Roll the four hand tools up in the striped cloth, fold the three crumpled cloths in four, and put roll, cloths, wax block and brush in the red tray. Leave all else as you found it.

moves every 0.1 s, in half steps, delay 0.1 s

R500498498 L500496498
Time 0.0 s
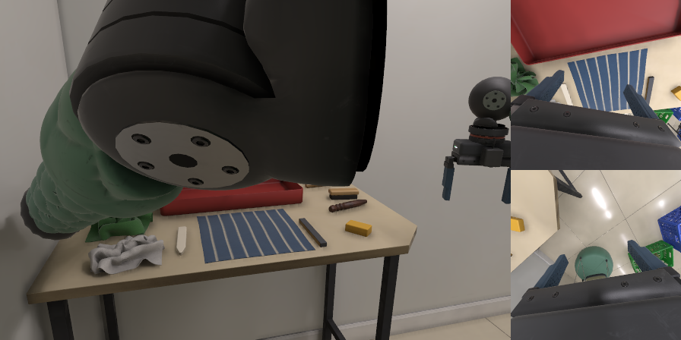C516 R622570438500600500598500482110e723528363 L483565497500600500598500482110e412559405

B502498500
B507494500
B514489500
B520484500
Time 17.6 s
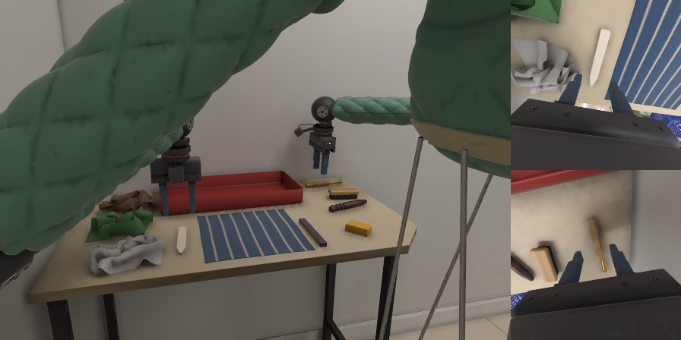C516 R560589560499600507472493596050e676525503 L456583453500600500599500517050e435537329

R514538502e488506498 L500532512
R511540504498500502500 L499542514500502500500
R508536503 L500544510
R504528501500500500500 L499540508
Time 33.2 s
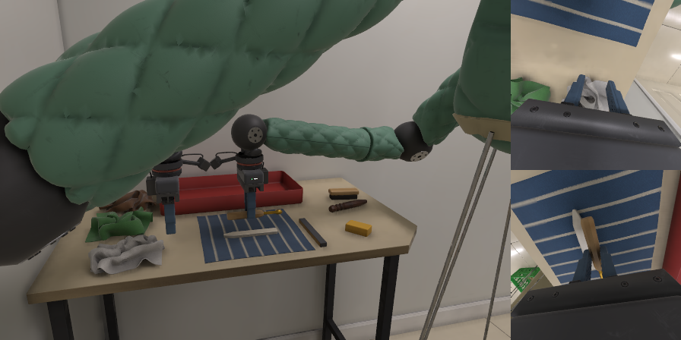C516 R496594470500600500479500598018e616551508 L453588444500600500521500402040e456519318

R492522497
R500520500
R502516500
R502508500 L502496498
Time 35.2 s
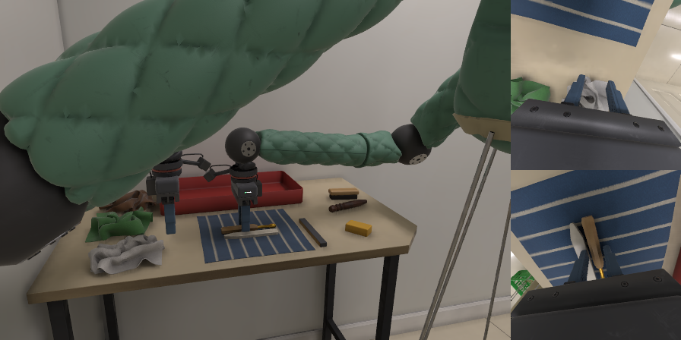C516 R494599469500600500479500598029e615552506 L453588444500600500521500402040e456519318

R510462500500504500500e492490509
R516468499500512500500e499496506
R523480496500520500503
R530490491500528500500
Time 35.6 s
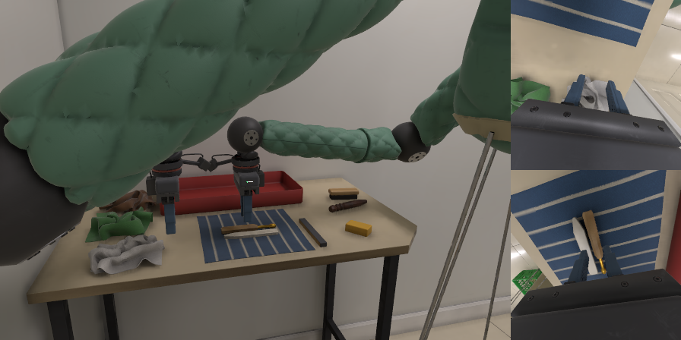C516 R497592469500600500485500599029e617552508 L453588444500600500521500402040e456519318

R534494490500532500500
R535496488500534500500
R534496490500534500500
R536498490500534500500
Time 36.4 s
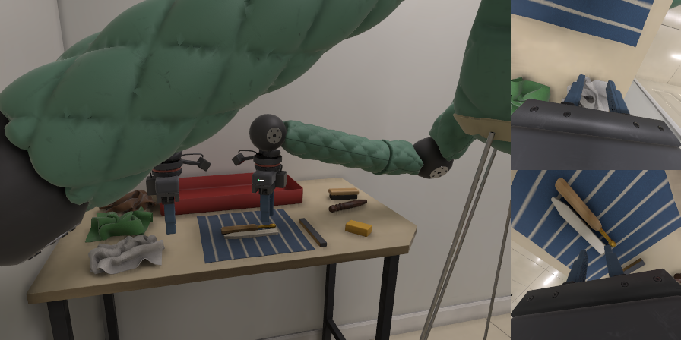C516 R511591465500600500536500593034e631563498 L453588444500600500521500402040e456519318

R536498490500532500500
R536498492502534500500
R534496490502534500503
R534496490500534500500
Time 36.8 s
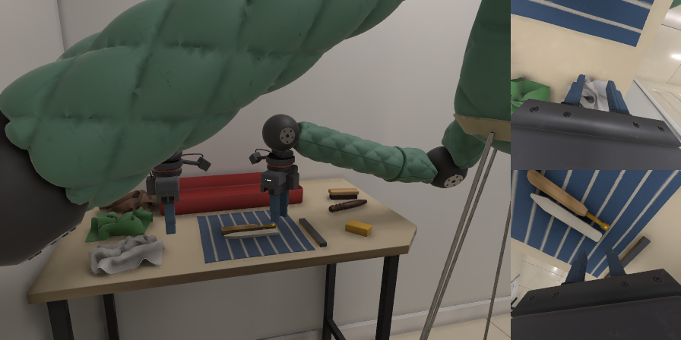C516 R518591463500600500558500581038e638568492 L453588444500600500521500402040e456519318

R534498492500532500500
R534498492500532500500e521514475
R536498490500534500500
R536496490500534500500
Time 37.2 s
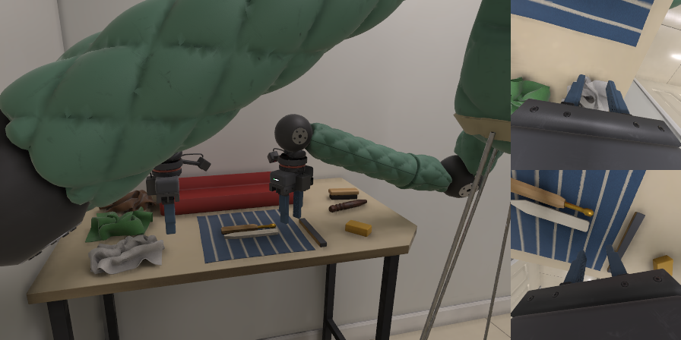C516 R525591461500600500577500564038e645572485 L453588444500600500521500402040e456519318

R536496490500534500503
R534498490500534500500
R534498492500534500505
R534496490500534500500
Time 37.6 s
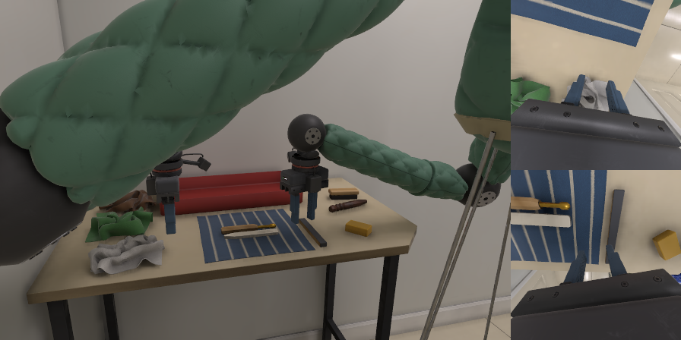C516 R533591459500600500591500541043e652576477 L453588444500600500521500402040e456519318

R530496493500528500500
R526498492500522498500
R517498497500514500500
R508498499500506500500
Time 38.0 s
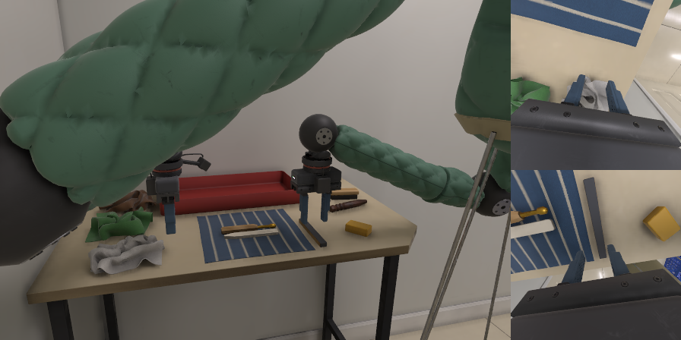C516 R538590457500600500597500522043e657579470 L453588444500600500521500402040e456519318

hold
hold
Re492496513
R502498498e491486539
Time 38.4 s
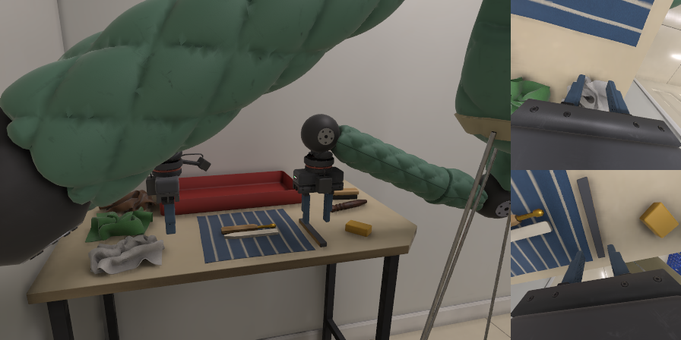C516 R539591457500600500598500521043e657578471 L453588444500600500521500402040e456519319

Re490476565
R502498500e488470575
Re487468575
Re485466574
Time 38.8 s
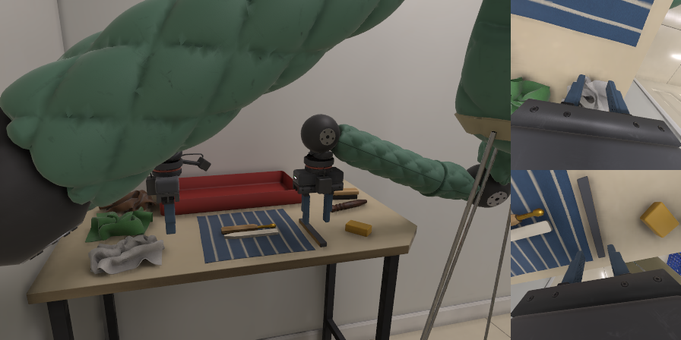C516 R539591457500600500598500521043e656573486 L453588444500600500521500402040e456519319

Re485464572
Re482462568
Re481458570
Re478458565
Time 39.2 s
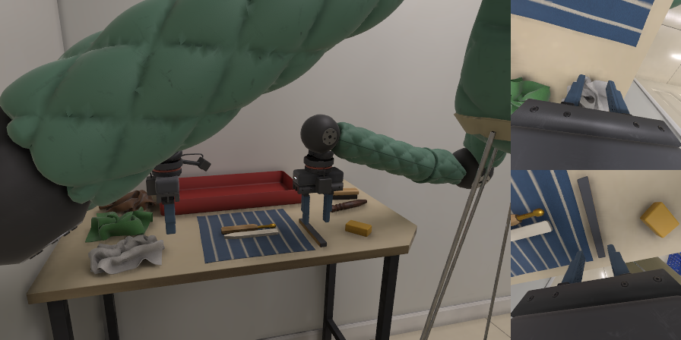C516 R539591457500600500598500521043e653564501 L453588444500600500521500402040e456519318

Re478454565
Re475452562
Re475450561
Re473450558
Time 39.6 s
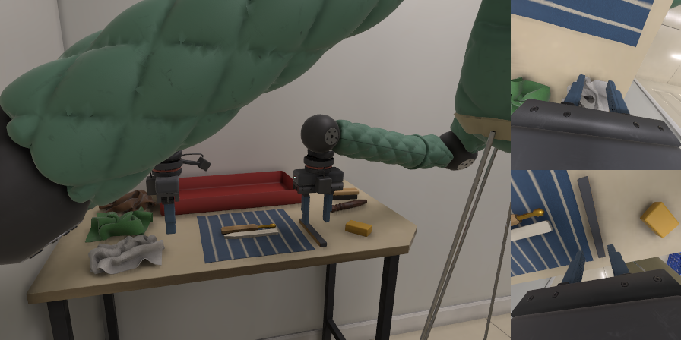C516 R539591457500600500598500521043e649554516 L453588444500600500521500402040e456519318

Re472452552
Re479466535
hold
hold
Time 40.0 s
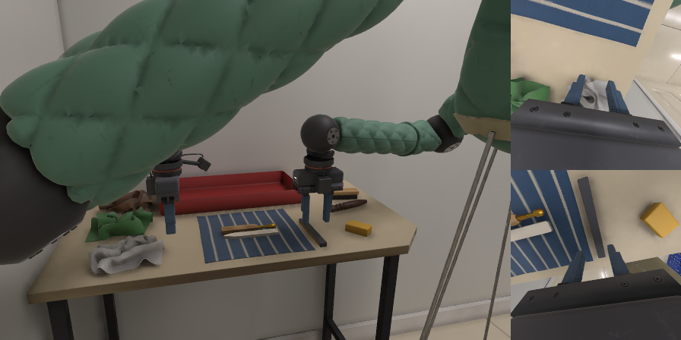C516 R539591457500600500598500521043e646547523 L453588444500600500521500402040e456519318

R504500499500500500497
R504512501
R506524501
R506528501500500500497
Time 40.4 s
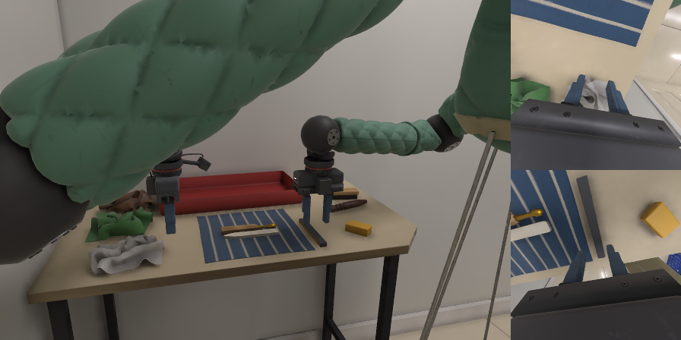C516 R539593457500600500598500521040e647548522 L453588444500600500521500402040e456519318

R506530499500500502495
R506530499
R508526499
R504514501e496500501
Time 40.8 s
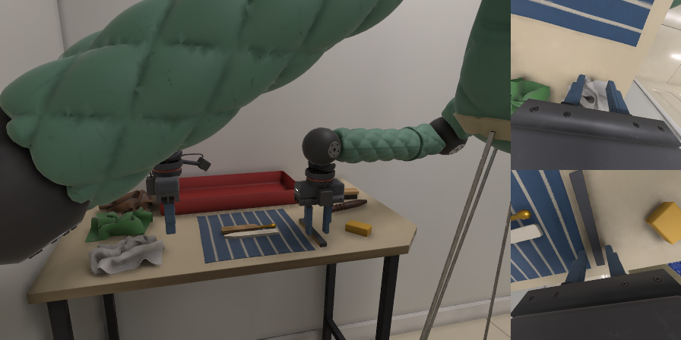C516 R540600458500600500598500521035e649549521 L453588444500600500521500402040e456519318

R502504500e491496503
hold
hold
R504498499502500500466
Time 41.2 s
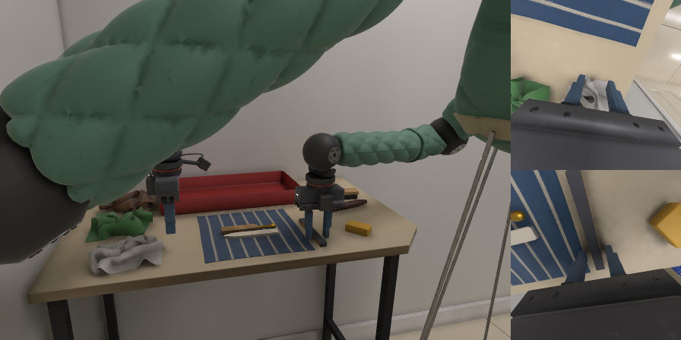C516 R540601458500600500598500521035e649549521 L453588444500600500521500402040e456519318

hold
R502496498500500500500
hold
hold
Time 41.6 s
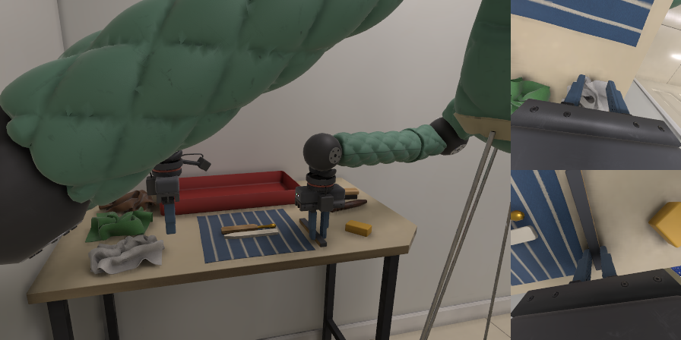C516 R540601457500600500598500521017e649549521 L453588444500600500521500402040e456519318

R502498500
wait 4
R502492500
R502486500
R502478500
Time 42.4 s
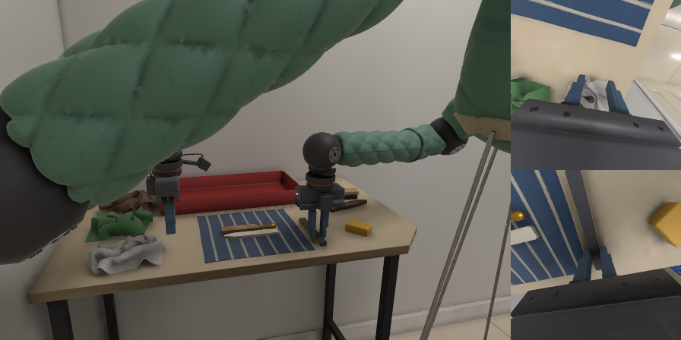C516 R540600458500600500598500521017e649549521 L453588444500600500521500402040e456519318

R500470500
R498466502500496500500
R495468503500492500500
R491474504500484500500
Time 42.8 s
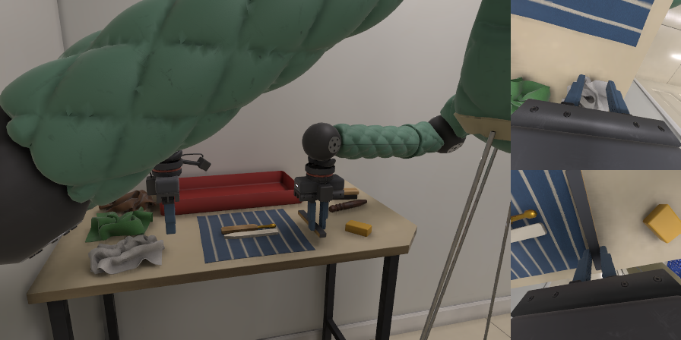C516 R539594458500600500597500524017e647547523 L453588444500600500521500402040e456519318

R485484505500478500500
R481490507500472500500e466476518
R479496504500468500500e466474520
R479498506500466500500
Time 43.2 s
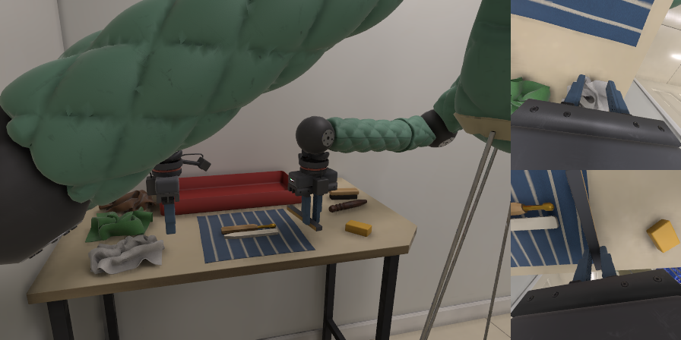C516 R535592459500600500590500543017e641542526 L453588444500600500521500402040e456519318

R479498506500466500500
R479496506500466502500
R481496507500468502500
R478496508500466500500
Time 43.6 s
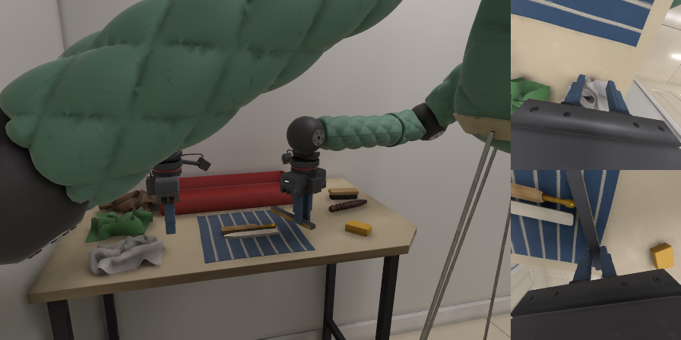C516 R529592461499600500576500565017e635538529 L453588444500600500521500402040e456519318

R479498506500466500500
R479498506500466500500
R479498506500466500500e467474512
R479496506500466500500e465472512
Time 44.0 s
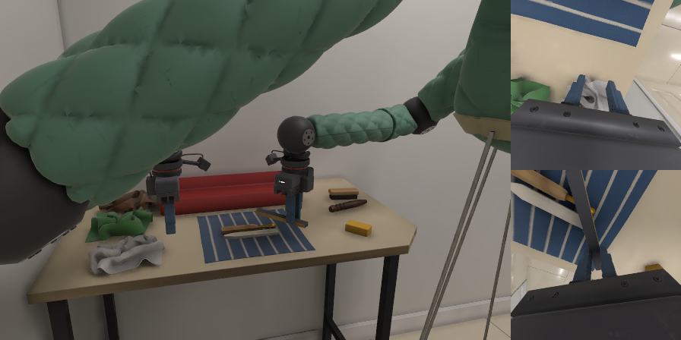C516 R524592462500600500556500583017e629533532 L453588444500600500521500402040e456519318

R479496506500468500500e468478508
R479496506500468500500e468478506
R481498507500466500500
R478496508500466502500
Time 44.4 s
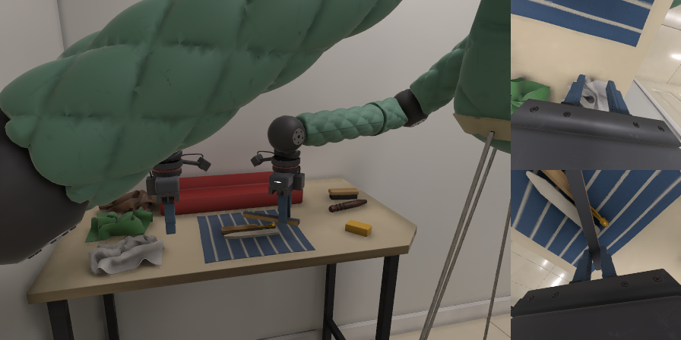C516 R519592464500600500533500594017e623528534 L453588444500600500521500402040e456519318

R479496506500466502500
R479496506500466500500
R479498506500468500500
R479496506500468500500
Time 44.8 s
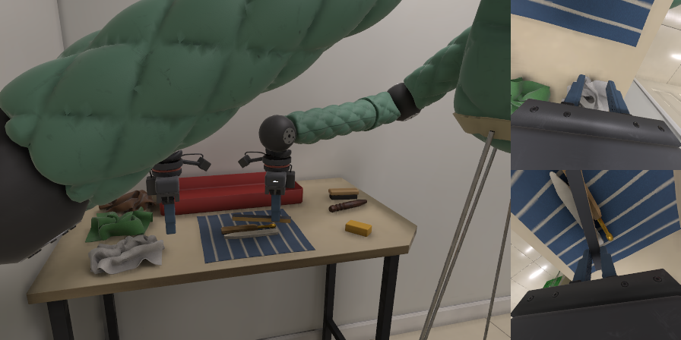C516 R513592465500600500507500600017e618524535 L453588444500600500521500402040e456519318

R479496506500468500500
R483500505500470500500
R485502503500474502500
R489506504500482502500
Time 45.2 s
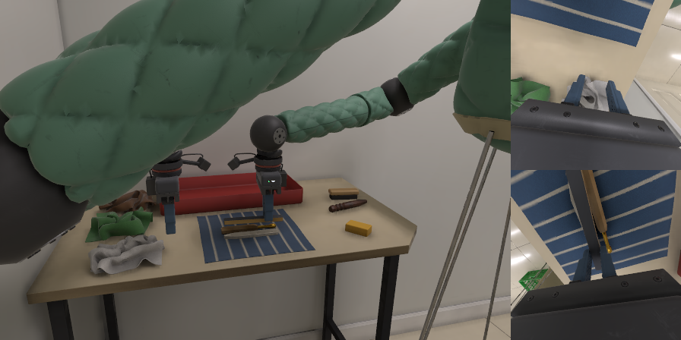C516 R509592467500600500487500599017e614521535 L453588444500600500521500402040e456519318

R496510501500490500500e482494497
R500516500500494500500
R502518500
R502514500
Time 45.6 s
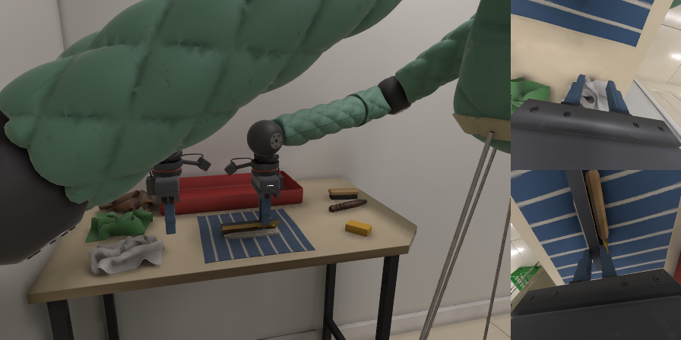C516 R507596467500600500479500598017e612520535 L453588444500600500521500402040e456519318

R502512500
R502508498
R504504499
hold
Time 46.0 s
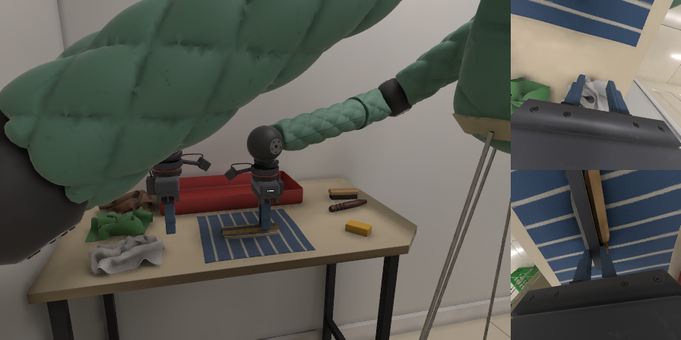C516 R507599467500600500479500598017e612521534 L453588444500600500521500402040e456519318

R502498500
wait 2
R502496500500500500510
R502496500500500500509
hold
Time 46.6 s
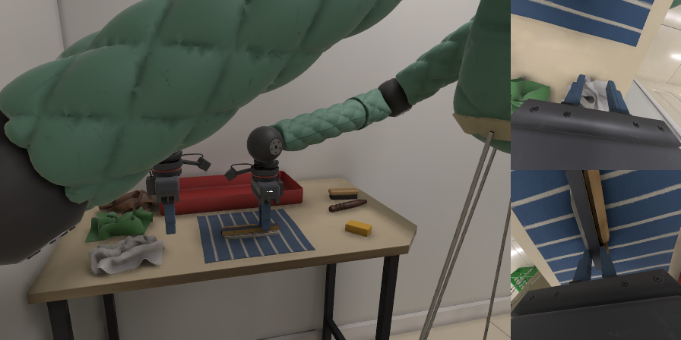C516 R507599467500600500479500598018e612521534 L453588444500600500521500402040e456519318

R504498499
hold
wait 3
R502496500
R502488500
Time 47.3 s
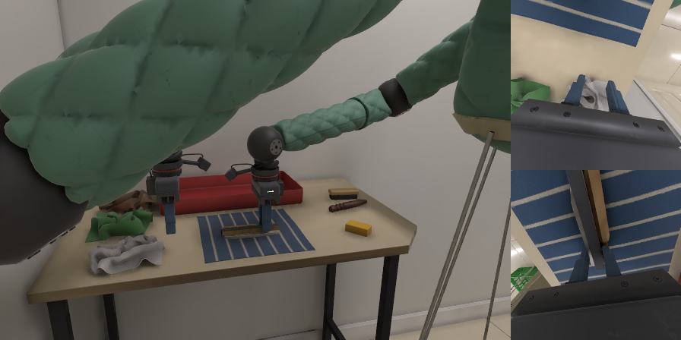C516 R507599467500600500479500598026e612521534 L453588444500600500521500402040e456519318

R504478501
R506466499
R510460502500500500503
R521464510500498500500
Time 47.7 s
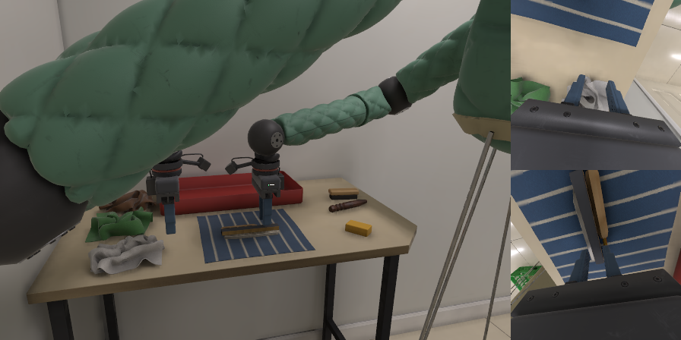C516 R508592467500600500479500598026e613519536 L453588444500600500521500402040e456519318

R535474519500496500505
R551484532500494500500
R564492540500494500500e554482530
R568496543500494500500e559480531
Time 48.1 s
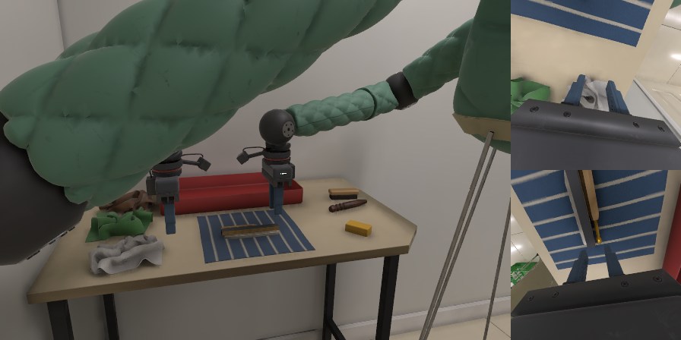C516 R518589474500600500475500597031e623515542 L453588444500600500521500402040e456519318

R569498545500492500504e564482530
R569498543500492500500e564482526
R568496541500492500500
R569496543500492500500
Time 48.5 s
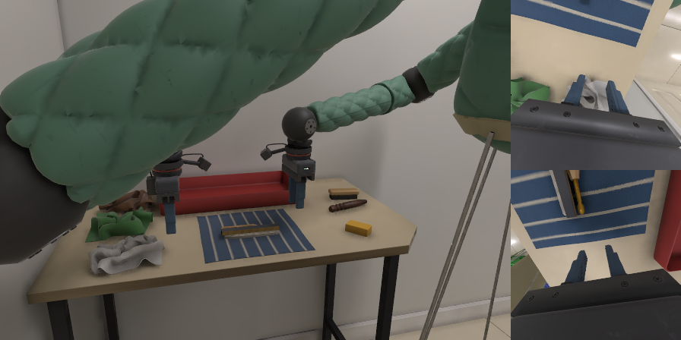C516 R533589483499600500469500595035e639511549 L453588444500600500521500402040e456519318

R569496543500492500505
R571496543500492500500
R569496545500492498500
R568498543500494498500e564472516
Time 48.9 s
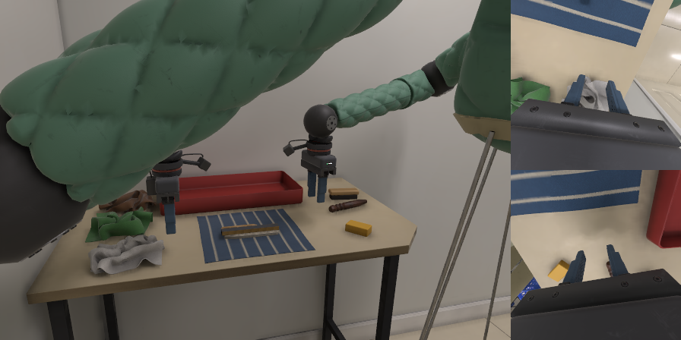C516 R548588493500600500464500593040e656506553 L453588444500600500521500402040e456519318

R568496543500494500504
R569496545500492500500
R568498543500492500500
R562508538500494500500
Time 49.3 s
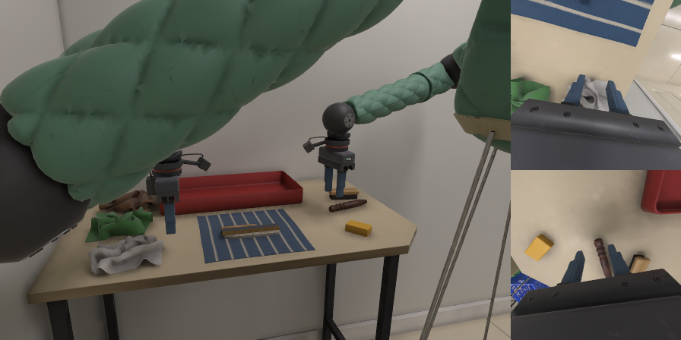C516 R563588503500600500459500591044e673500555 L453588444500600500521500402040e456519318

R557516533500496500500
R542520524
R526518515e514496499
R513512506
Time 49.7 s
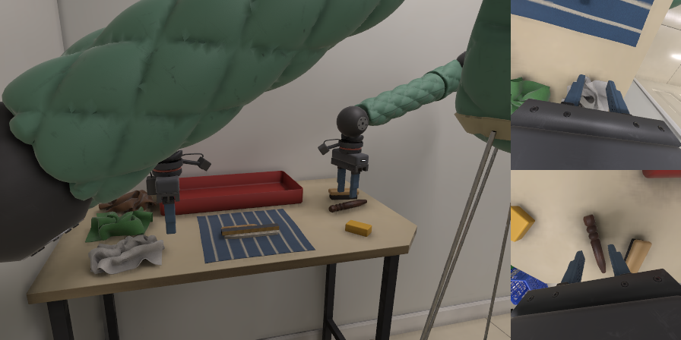C516 R572593509500600500457500590044e682498555 L453588444500600500521500402040e456519318

R506502501
hold
hold
R502508498
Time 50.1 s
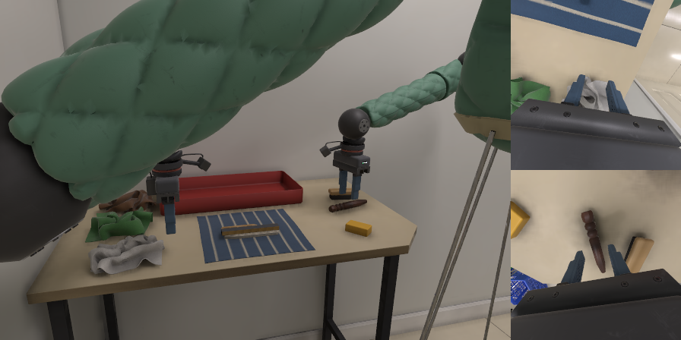C516 R572593509500600500457500590044e683498555 L453588444500600500521500402040e456519318

R502520498
R503524496
R503524496
R502524498
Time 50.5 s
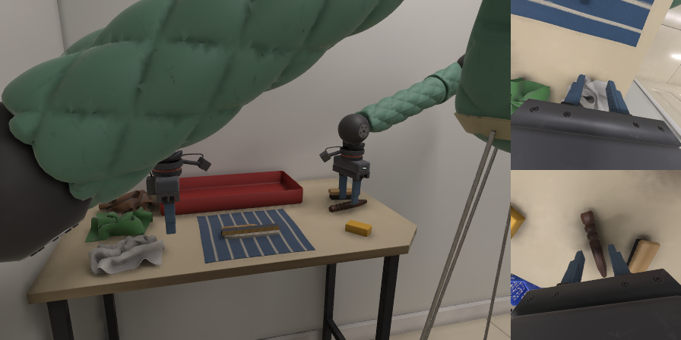C516 R572598508500600500457500590044e682500554 L453588444500600500521500402040e456519318

R502520498
R502512498
hold
hold
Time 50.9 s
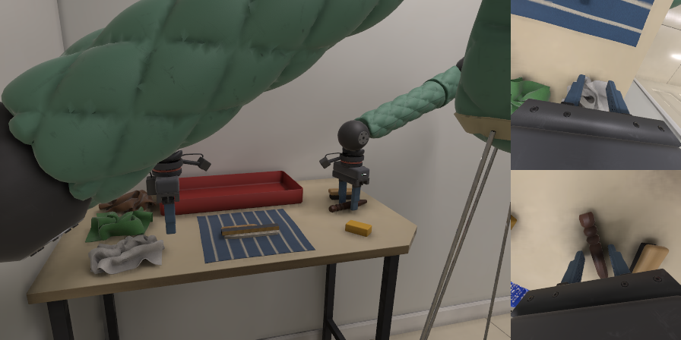C516 R572602508500600500457500590044e682502553 L453588444500600500521500402040e456519318

R502498498500500500460
R502498498500500500460
R502498498500500500460
R502498498500500500474
hold
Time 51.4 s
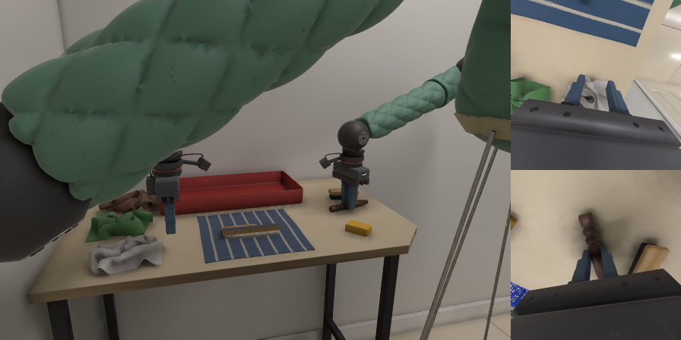C516 R572602508500600500457500590020e682502553 L453588444500600500521500402040e456519318

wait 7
R502494500
R500488500
R498478498
R497470495
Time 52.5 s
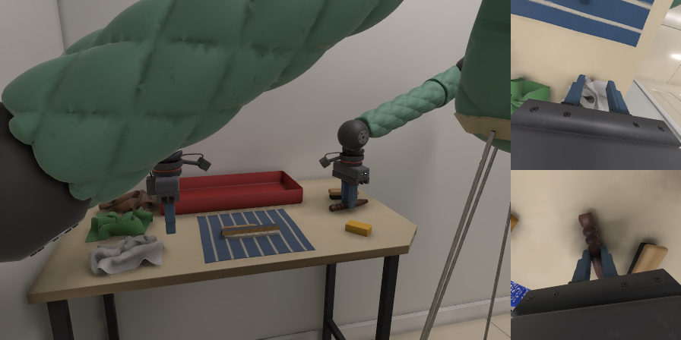C516 R572600508500600500457500590019e682501553 L453588444500600500521500402040e456519318

R497462495
R495458495e488482510
R487462492
R478468486
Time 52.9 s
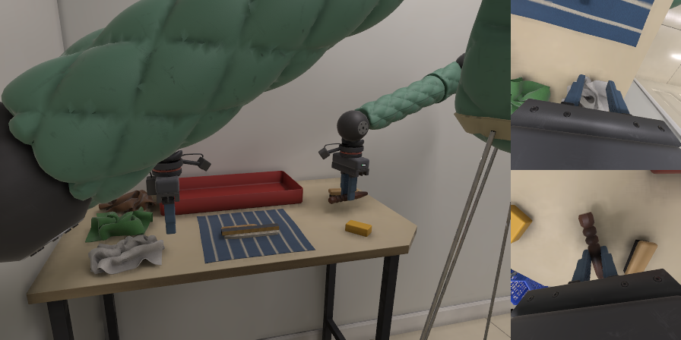C516 R570592507500600500457500590019e680498555 L453588444500600500521500402040e456519318

R463476479500502500500
R450484473500506500500
R437492464500506500500
R434496462500506500500
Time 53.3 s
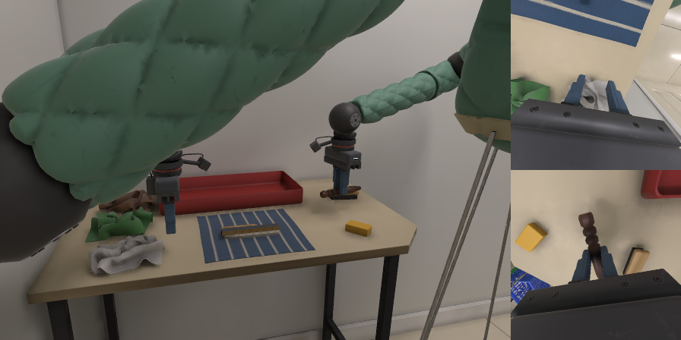C516 R561588502500600500460500591019e668501555 L453588444500600500521500402040e456519318

R430498461500506502500e414522493
R430496461500508502500
R430496461500508500500
R428498459500506500500
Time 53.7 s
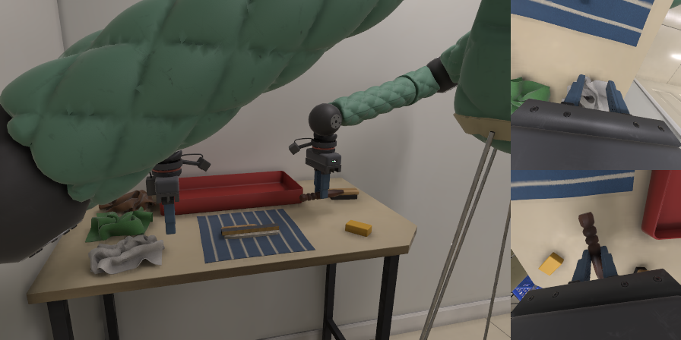C516 R545588493500600499465501593019e650506553 L453588444500600500521500402040e456519318

R430498461502506500500
R430498461502506502500
R430496461500506502500e419516475
R430496461500508502500e417512473
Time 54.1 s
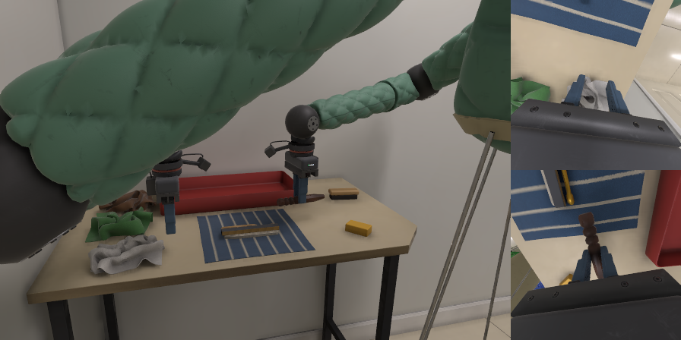C516 R530588485500600500468500595019e637510549 L453588444500600500521500402040e456519318

R429496463500508500500
R430498461500506500500
R430496461500506502500
R432498461500508502500
